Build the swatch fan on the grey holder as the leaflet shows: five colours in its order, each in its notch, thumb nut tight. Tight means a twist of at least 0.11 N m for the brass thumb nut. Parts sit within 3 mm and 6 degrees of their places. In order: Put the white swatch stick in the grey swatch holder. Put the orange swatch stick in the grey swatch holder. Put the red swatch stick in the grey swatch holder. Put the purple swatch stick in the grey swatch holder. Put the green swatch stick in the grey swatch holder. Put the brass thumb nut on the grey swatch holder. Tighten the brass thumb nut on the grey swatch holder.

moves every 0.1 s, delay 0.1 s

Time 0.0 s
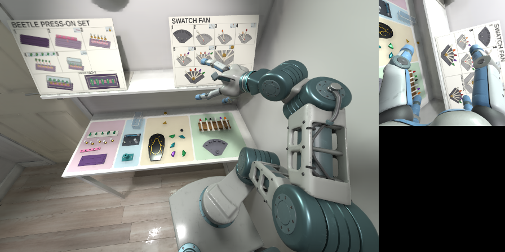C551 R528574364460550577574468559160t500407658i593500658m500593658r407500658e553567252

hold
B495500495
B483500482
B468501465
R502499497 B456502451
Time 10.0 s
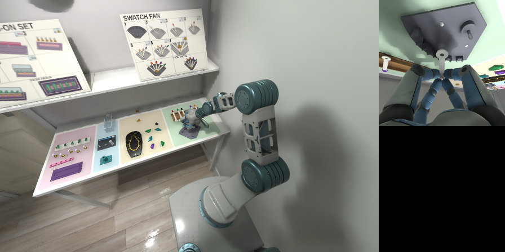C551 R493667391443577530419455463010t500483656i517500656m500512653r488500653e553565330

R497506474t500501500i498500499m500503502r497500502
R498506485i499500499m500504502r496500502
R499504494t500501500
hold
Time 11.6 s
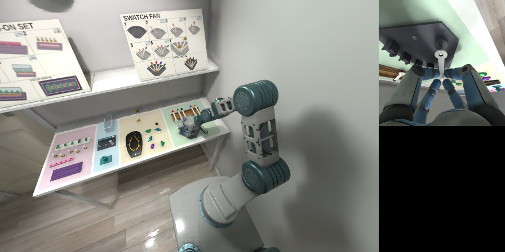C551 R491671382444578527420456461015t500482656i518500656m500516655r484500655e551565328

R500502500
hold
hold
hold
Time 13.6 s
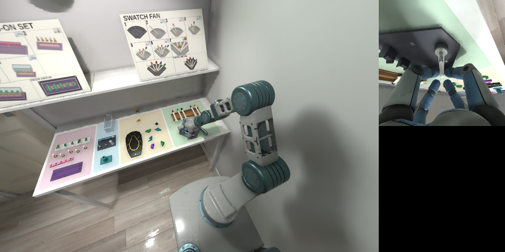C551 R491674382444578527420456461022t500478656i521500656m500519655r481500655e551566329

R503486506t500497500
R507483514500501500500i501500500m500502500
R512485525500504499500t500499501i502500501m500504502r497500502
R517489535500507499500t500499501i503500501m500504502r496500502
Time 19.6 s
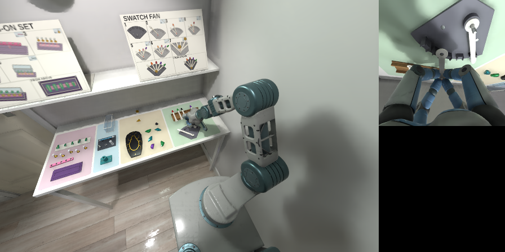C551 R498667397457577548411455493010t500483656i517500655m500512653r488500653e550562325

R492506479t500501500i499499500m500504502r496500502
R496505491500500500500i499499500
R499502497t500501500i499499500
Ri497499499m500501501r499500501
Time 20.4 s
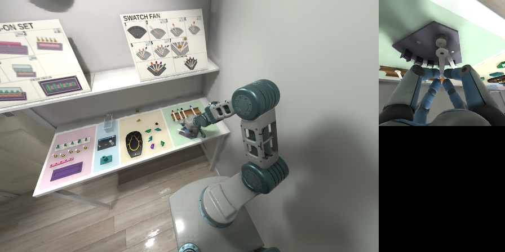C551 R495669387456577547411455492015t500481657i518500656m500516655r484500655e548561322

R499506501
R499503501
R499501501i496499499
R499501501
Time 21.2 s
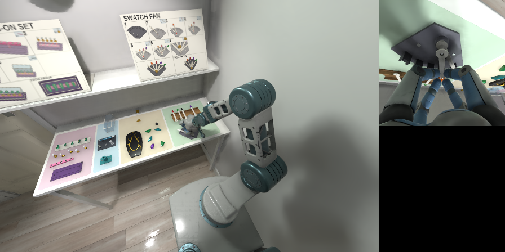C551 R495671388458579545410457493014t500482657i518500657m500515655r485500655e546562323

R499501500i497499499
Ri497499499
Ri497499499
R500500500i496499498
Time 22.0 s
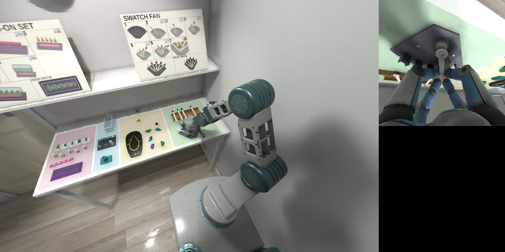C551 R495672387458579545410457493014t500482657i518500657m500515655r485500655e546562324

R500505500i497499499
R500504500i496499498
R500503500i496499498
Rt500501500i498499499
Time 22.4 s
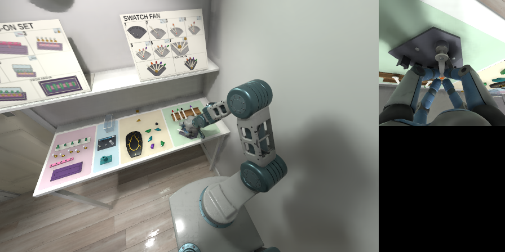C551 R495674388458579545410457493014t500482657i518500657m500515655r485500655e545563325

Rt500501500i501500500
Rt500498500i503500500m500502500r498500500
Rt500497499i504500500m500504500r496500500
hold
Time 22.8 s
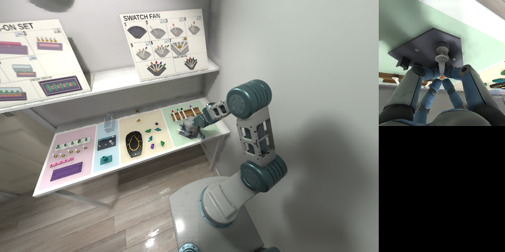C551 R495674388458579545410457493015t500481657i519500657m500515655r485500655e545563325

Rt500498500
Rt500498500i504500501m500502500r498500500
R500499499t500498501
R500497499t500496501i506500502m500502500r498500500
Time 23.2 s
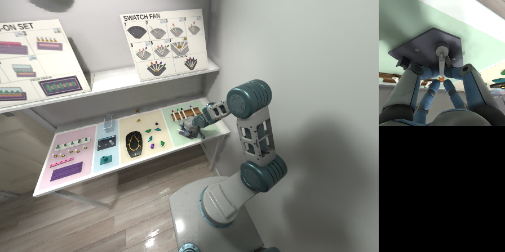C551 R495674388458579545410457493021t500478656i520500656m500519655r481500655e546563325

R500494500i506500502
R498489502t500497500i507500501m500504501r496500501
R495483507i505500501m500504502r496500502
R489482516500503500500i501500500m500504502r496500502
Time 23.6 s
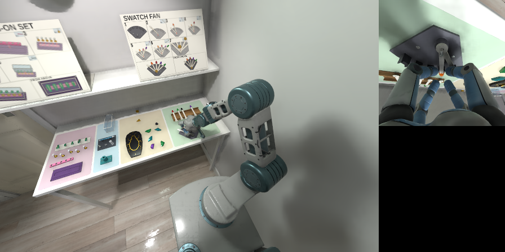C551 R494671388458579545410457493028t500475657i527500658m500522656r478500656e547561323

R482487527499507499500i499500500m500503501r497500501
R477492533498511499500
R475497534498515499500m500502500
R476501534499517499500r499500500
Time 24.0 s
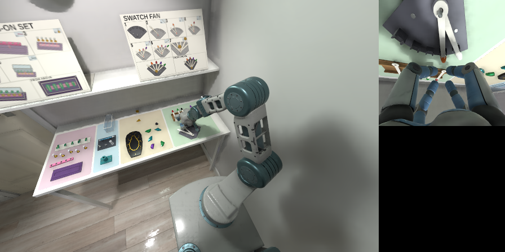C551 R487666399464580548410458504032t500474657i527500658m500525657r475500657e539563328

R475503534499517499500
R476505534499515499500e467517521
R477508534500512499500e470522521
R482510529500508499500e475520520
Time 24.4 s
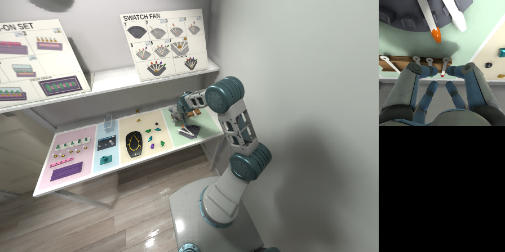C551 R477667414477582552412459525033t500474657i526500658m500526657r474500657e525570337

R488510521
R493508513
hold
hold
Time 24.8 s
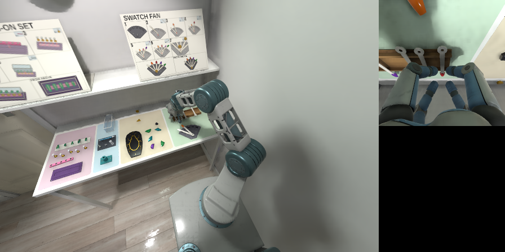C551 R472671422480582553413460530033t500474657i526500658m500526657r474500657e520574342

hold
R500500500
R500501501
R497506504
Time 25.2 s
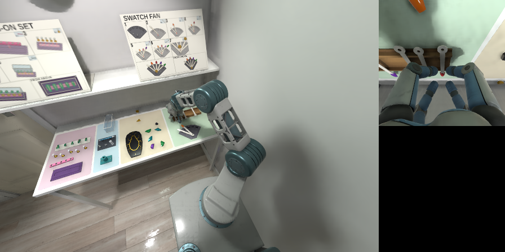C551 R472671422480582554413460530033t500474657i526500658m500526657r474500657e520574342

R495512507500499500500
R496513506
R499508503t500504500i495500500m500496500r505500500
R500504501
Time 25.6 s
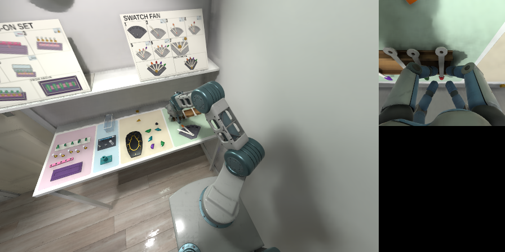C551 R470675424480582553413460529031t500475657i525500657m500525657r475500657e518577345

R500504501t500509500i491500500m500490500r510500500
R500504500t500504500i496500500m500496500r505500500
Rt500503500i496500500m500495500r505500500
R500503500t500500499i499500499m500499499r501500499
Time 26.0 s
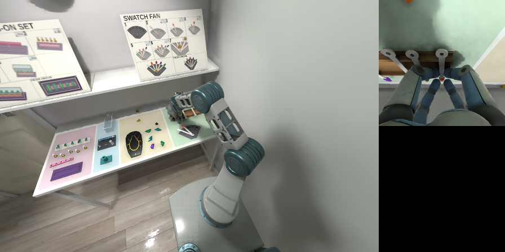C551 R470676424480582554413459529018t500481657i518500657m500519657r482500657e518578345

Rt500503498i494500497m500494497r505500497
Rt500506497i490500495m500491495r509500495
Rt500507497i489500495m500490495r510500495
Rt500506498
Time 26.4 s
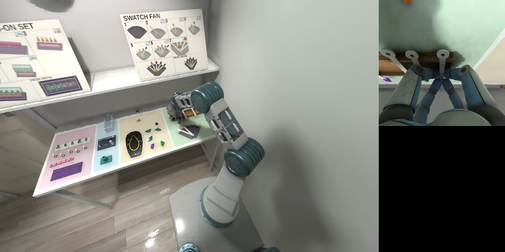C551 R470676424480582554413460529010t500483656i516500656m500512654r489500654e518578345

Rm500496498
Rr504500498
hold
hold
R502493496
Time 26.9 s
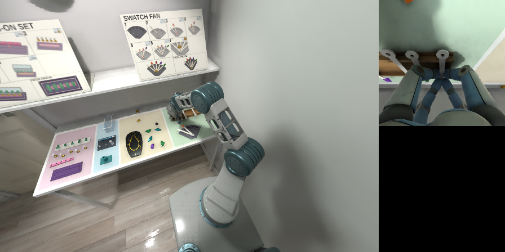C551 R470676424480582554413460529009t500483656i516500656m500511654r490500654e518578345

R506484492
R516478483501500501500t500503499i494500497m500499500r501500500
R525481473502500501500t500501500i497500499m500503502r497500502
R530486466503500501500t500502499m500502501r498500501
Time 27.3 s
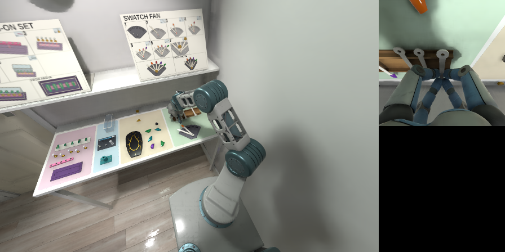C551 R474671421479582554413459529010t500482657i516500656m500511654r490500654e522573341

R532492463503500501500t500504498i495500498m500499500r500500499
R534497462503500501500t500505498i493500497m500497499r503500499
R534499462503500501500t500505498i492500496m500496498r504500498e525486470
R532501464503500501500t500506498i491499496m500496498r505500498e523491471
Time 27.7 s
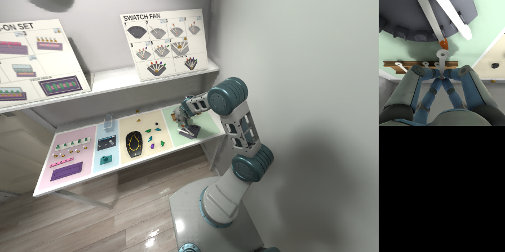C551 R489667404478578558414456526011t500482657i517500657m500512655r489500654e535563326

R529502467t500506497i490499495m500495497r505500497e518492477
R521505475t500505497i492499496m500497498r503500498
R513508484t500504498i493499497m500499499r501500499
R507506493t500503499i494499497m500501500r499500500
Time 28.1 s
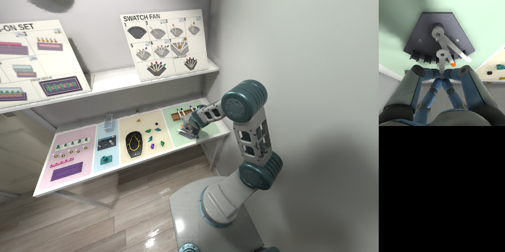C551 R499668392477576560415454525010t500483656i517500657m500511654r490500654e540561319

Rt500502499i497499498m500502501r498500501
R500500500t500502499i497499499
Ri497499499
Ri496499498
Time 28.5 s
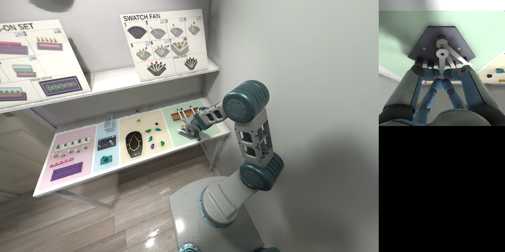C551 R501669390477577560415455525012t500482657i517500657m500513655r488500655e541561319

R500502501
R500505502499499499500
R499505502
R499503501499499500500
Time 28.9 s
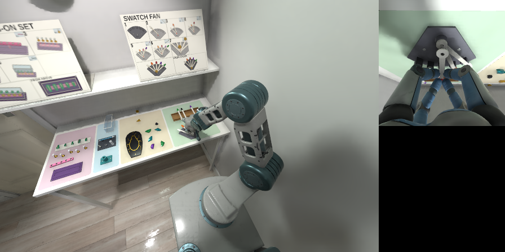C551 R501671391477577559414455525013t500482657i517500657m500514655r488500655e540561320

R499502501
hold
R500501501
R500501500
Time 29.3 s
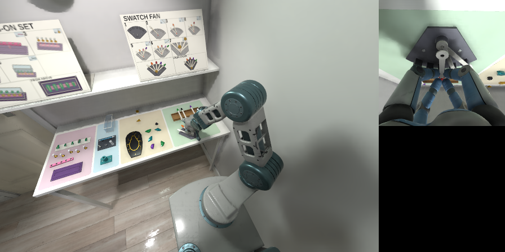C551 R500671391477578559414455525013t500482657i517500657m500514655r488500655e540562320

R501502500
R500502499
hold
hold
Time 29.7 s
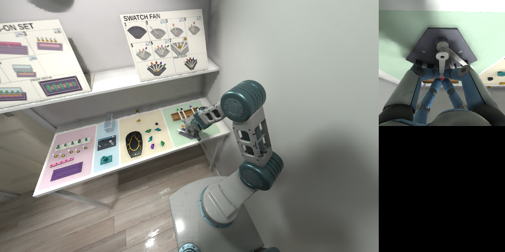C551 R500672391477578559414455525013t500482657i517500657m500514655r488500655e540562321

hold
R500498500i496499499
R500495500
R500493500
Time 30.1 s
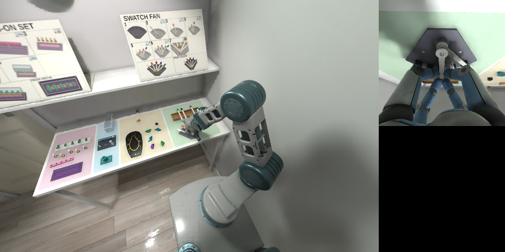C551 R500671391477578559414455525013t500482657i518500657m500514655r488500655e540561320

R500493501
Ri496499498
Ri494499497m500499499r501500499
Ri496499498m500501500r499500500
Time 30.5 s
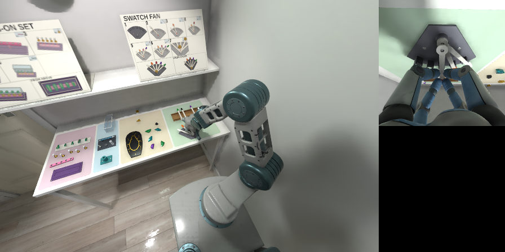C551 R500669391477578559414455525013t500482657i518500657m500514655r488500655e541560320

Ri496499498
Ri497499498
R500501499499500500500i496499498
R500504499498499499500i496499498
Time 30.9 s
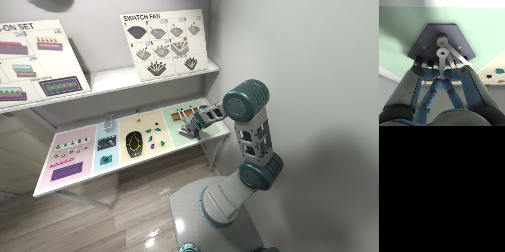C551 R500669391477578559414455525013t500482657i517500657m500514655r487500655e541561320

R500505500498499499500i496499498
R501504501i496499498r501500500
R501502501i496499498
R500501501i497499499
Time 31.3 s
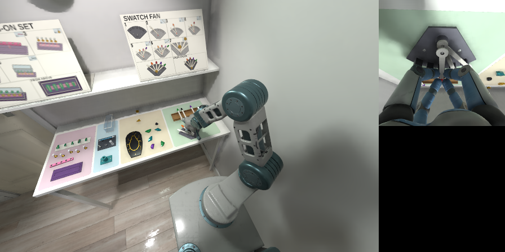C551 R500671391477579557413457525013t500482657i517500657m500514655r487500655e541561321

R499501501i497499499
R499501500i497499499
R499501499i496499498
R500502499i496499498
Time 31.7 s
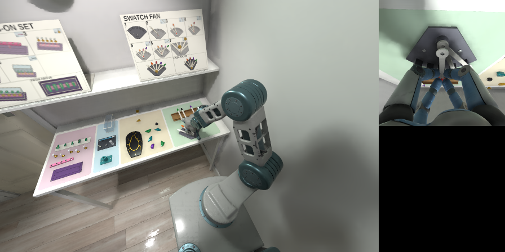C551 R500672391477579557413457525013t500482657i518500657m500514655r488500655e540561321

R501502500i496499498
Ri496499498
Ri496499499
Ri496499499
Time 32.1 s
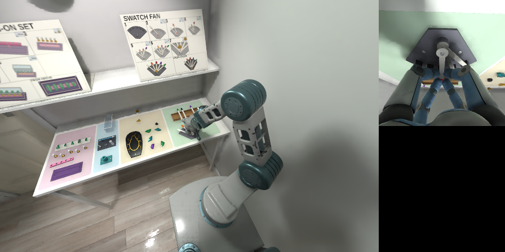C551 R500672391477579557413457525013t500482657i517500657m500514655r488500655e540562321

Ri496499498
Ri496499498
R500502500i496498498
R500505500i497498498
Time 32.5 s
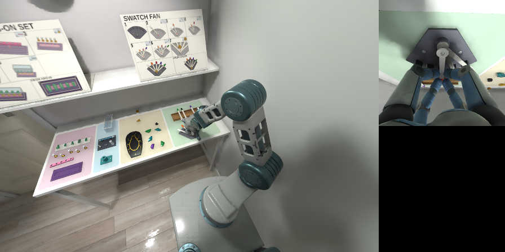C551 R500672391477579557413457525013t500482657i517500657m500514655r488500655e540562321

R500505500i497498498
R500504500i497499499
Rt500501500i499500500
Rt500499500i501500500m500501500r499500500
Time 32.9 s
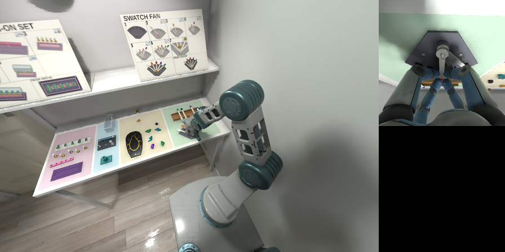C551 R500674391477579557413457525013t500482657i518500657m500514655r488500655e539562322

Rt500497500i503500500m500504500r496500500
Rt500497500i503500500
hold
Rt500498500i504500501m500502500r498500500
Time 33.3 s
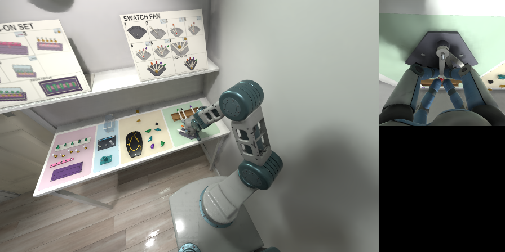C551 R500674391477579557413457525019t500479657i518500656m500517655r484500655e539563322

R500499500t500498500
R500498500t500497500i506500501m500502500r498500500
R500495500t500497500i506500501m500501500
R500491501t500496500i508500501m500503501r495500501
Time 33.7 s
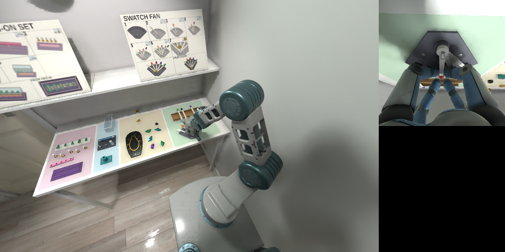C551 R500674391477579556413457525023t500477657i521500656m500519655r483500655e540562322

R501486506t500496501i508500502m500504502r494500502
R502483513t500496501i502500501m500505502r494500502
R505485526499500500500t500500501i499500500
R508489538m500503501r497500501
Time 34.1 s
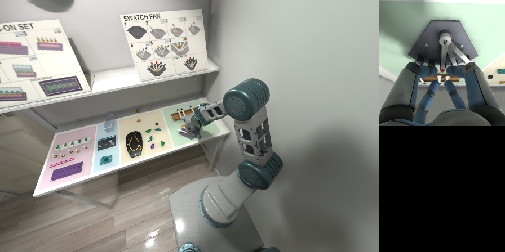C551 R501668395477579556413457525032t500472657i528500658m500523657r477500657e543560322

R510495546498501499500t500502500
R510500549
R509503550499501499500
R509505549499501499500e499520531
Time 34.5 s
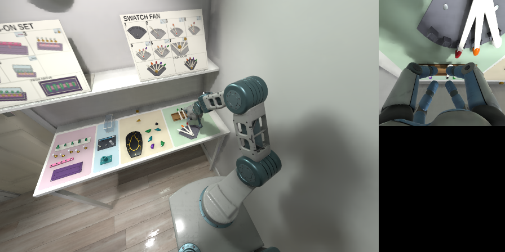C551 R505666414478581555413459527032t500474658i526500658m500525657r475500657e543565334

R507507545499500500500e500521530
R507508540e500520528
R503510530500500500500e498516521
R500510520
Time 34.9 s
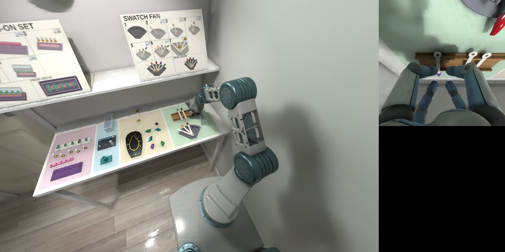C551 R508669433479582553413460528032t500474658i526500657m500525657r475500657e543573345

R499505509
R500501503
R500500500
hold
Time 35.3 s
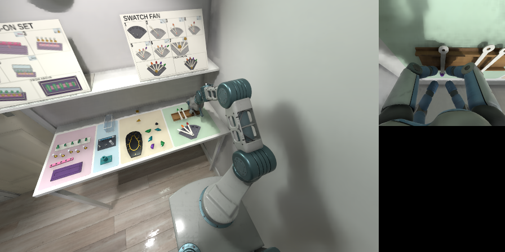C551 R508671436479582553413460528032t500474658i526500657m500525657r475500657e542575347

hold
R497506504500501500500
R495511508
R496512507500501500500
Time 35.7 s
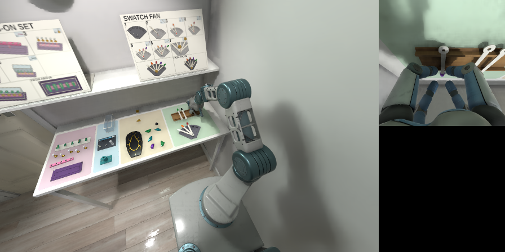C551 R507673437480582553413460529032t500474658i526500657m500525657r475500657e541577350

R499509503t500505500i495500500m500496500r504500500
R500505501t500503499i496500499m500496499r504500499
R499505500t500506498i491500497m500491497r509500497
Rt500507497i488500495m500487495r512500495
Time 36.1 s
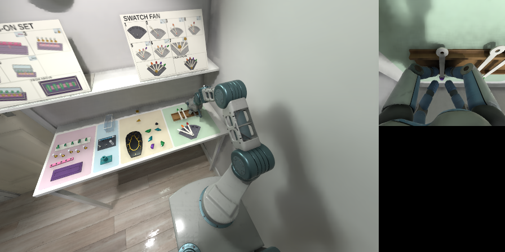C551 R507676439480582554413460529025t500478657i522500657m500522657r478500657e540578351

R499503500i491500496m500490496
Rt500503499m500495498r505500498
Rt500503499i493500497m500498499r502500499
Rm500498499r502500499
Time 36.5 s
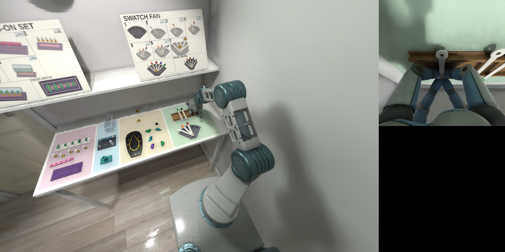C551 R506677439480582553413460529011t500482655i518500655m500512653r488500653e540579351

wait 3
R500492497
R500483490501501500500
R500478475501504500500i495500498m500499500r500500501
R500480461501508501500t500501500i499500500m500503502r497500502
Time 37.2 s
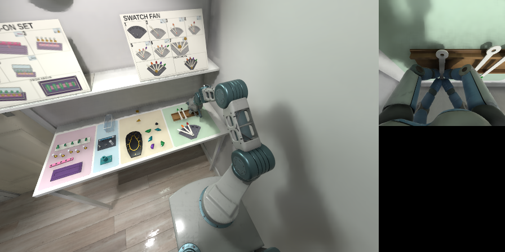C551 R506673437480582554413460530011t500482655i517500655m500512653r488500653e540576348

R500487453503513501500m500504502r496500502
R500493450504516500500m500502501r498500501
R498497448503517500500t500503499i496500499m500499500r501500500e487486465
R499499448503517500500i495500498m500497499r503500499
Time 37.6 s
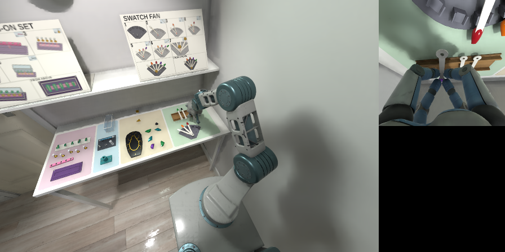C551 R507667416490579561421457544014t500481656i518500656m500514655r485500655e537564330

R501500450503514500500t500504498i493500497m500496498r504500498
R500502455502509500500t500505498i492500496m500496498r504500498
R501505465501505500500
R501507476t500505498m500497499r503500499
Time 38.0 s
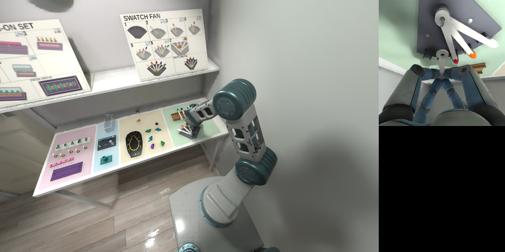C551 R507667396500576564430454554010t500482656i517500655m500511653r488500653e533561320

R500506488t500504499i494500498m500499500r501500500
Rt500502499i498500499m500503501r497500501
Rt500501500i499500500m500504502r496500502
hold
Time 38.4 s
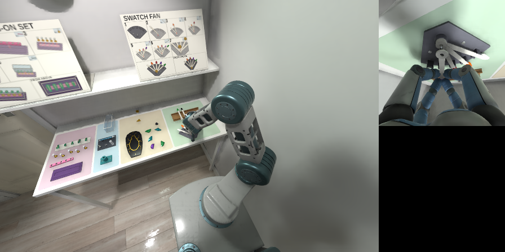C551 R507669392501576565430454555010t500482656i517500656m500512654r488500654e532562319

hold
R501503500499500500500t500502499i496500499m500500501r501500500
R501506501
R500506501
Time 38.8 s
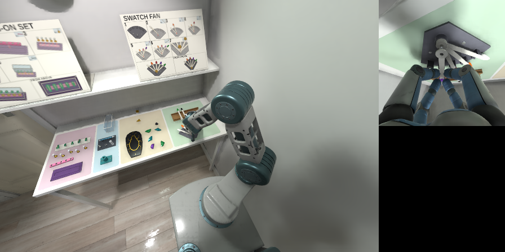C551 R507670392501577564430455555014t500482656i518500657m500515656r485500655e532562320

R499503501
R499501501
R500501501
R501501501
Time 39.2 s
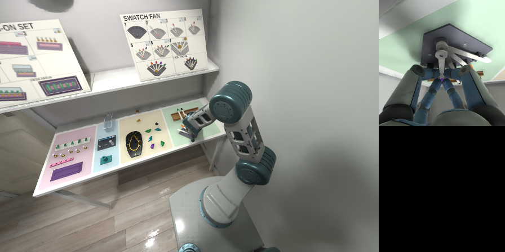C551 R507671392501577564430455556013t500482656i518500657m500514656r486500655e531563320

R501501500
R501502500
R500502500
hold
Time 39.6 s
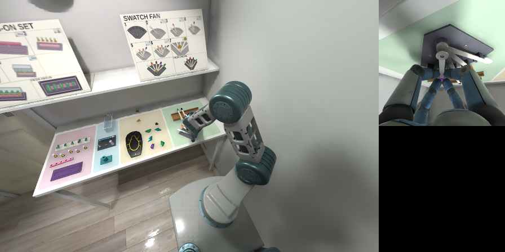C551 R507672392501577564430455555013t500482656i518500657m500514656r486500655e531563321

hold
R499502500
R499504500
R500504500
